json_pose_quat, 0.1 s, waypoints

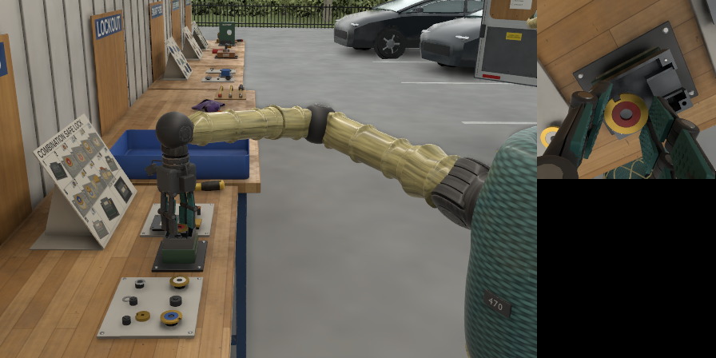R 612 -610 106, 0 -1 -100, -93 -38 0, 42. Base. Camera 961 609 660, -41 -85 -33, -90 43 2
{"arm": {"position": [0.612, -0.610, 0.106], "rotation": [0.004, 0.829, -0.559, 0.001], "gripper": 0.042}, "base": [0.000, 0.000, 0.000]}

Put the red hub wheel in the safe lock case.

{"arm": {"position": [0.612, -0.615, 0.092], "rotation": [0.003, 0.830, -0.557, 0.000], "gripper": 0.036}, "base": [0.000, 0.000, -0.001]}
